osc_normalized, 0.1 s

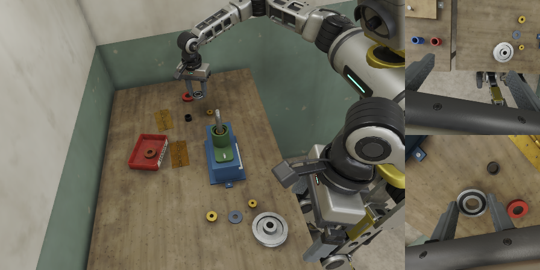R 459 -404 915, 0 0 -100, 84 -54 0, 45. L 387 310 1167, 27 -7 -96, -26 -96 0, 110. Base. Camera 542 541 1648, -5 -70 -71, -97 21 -14

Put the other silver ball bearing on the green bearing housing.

[-0.012, 0.112, 0.094, 0.000, 0.000, 0.000, 0.37, 0.000, 0.000, 0.000, 0.000, 0.000, 0.000, -1.00, 0.000, 0.000, 0.000]
